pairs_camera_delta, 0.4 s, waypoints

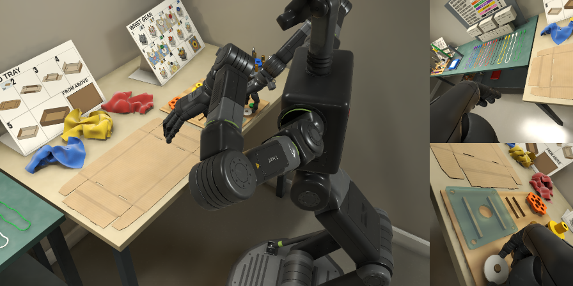R 129 -134 1789, 3 77 64, -100 2 2, 24, tips 15 19 124, 15 72 126, 7 44 68, -10 40 61, -21 40 55. L -56 -29 1106, 3 77 63, 100 -7 4, 96, tips 15 12 123, 21 -106 124, 4 -106 125, -13 -107 122, -28 -104 102. Base. Camera 1069, -3 -77 -64

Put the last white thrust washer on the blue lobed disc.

R: position x=+0 y=-37 z=-20 rotation rx=-0.5 ry=+2.3 rz=+1.4 grip=-15 thumb thumb_x=+0 thumb_y=+9 thumb_z=-1 index index_x=+1 index_y=-11 index_z=-2 middle middle_x=+0 middle_y=+0 middle_z=-5 ring ring_x=+0 ring_y=+1 ring_z=-4 little little_x=+0 little_y=+1 little_z=-3 | L: position x=+0 y=+0 z=+0 | base forward=+0 left=+0 turn_left=+0.0
